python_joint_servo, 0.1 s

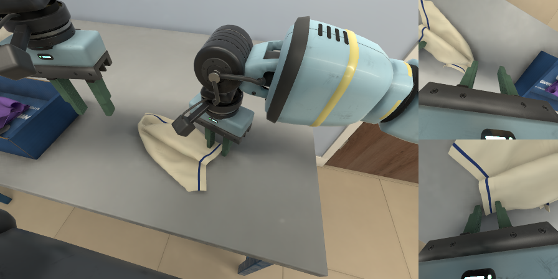R joints 127 4 -89 88 -89 91 -76, 485 61 14, 1 1 -100, 34 94 1, 29. L joints 154 61 -98 121 110 -97 70, 431 279 132, 0 0 -100, -17 99 0, 42. Torso joints 253. Base. Head 14 52. Camera 232 18 366, 60 15 -79, 24 -97 0
right.servo_j([2.223, 0.065, -1.554, 1.537, -1.559, 1.580, -1.322])
right.gripper.move(0.029)
left.servo_j([2.686, 1.069, -1.709, 2.116, 1.916, -1.694, 1.226])
left.gripper.move(0.042)
torso.move(0.253)
base.move(0.000, 0.000, 0.000)
head.move(0.245, 0.907)

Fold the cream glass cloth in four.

right.servo_j([2.221, 0.048, -1.560, 1.513, -1.560, 1.585, -1.329])
right.gripper.move(0.027)
left.servo_j([2.686, 1.069, -1.709, 2.114, 1.916, -1.694, 1.225])
